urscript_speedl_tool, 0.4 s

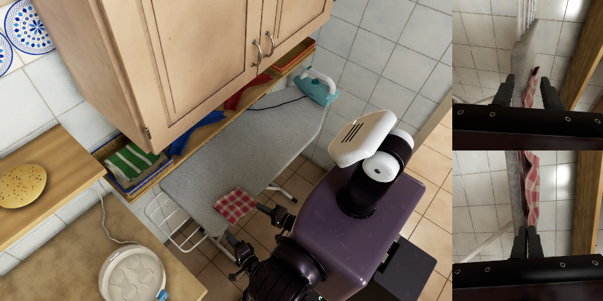R 122 1255 603, -82 11 56, -9 -99 6, 3. L -11 1251 469, -58 14 80, -8 -99 11, 40. Base. Camera 2140, -1 81 58, 100 2 0

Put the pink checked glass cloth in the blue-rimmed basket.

speedl(in_tool([-0.016, -0.002, -0.017, 0.00, 0.00, 0.00]), a=5) # right
rq_move(255) # right
speedl(in_tool([-0.017, -0.013, 0.021, -0.08, -0.01, 0.00]), a=5) # left
rq_move(152) # left
set_base([0.000, 0.000, 0.000])
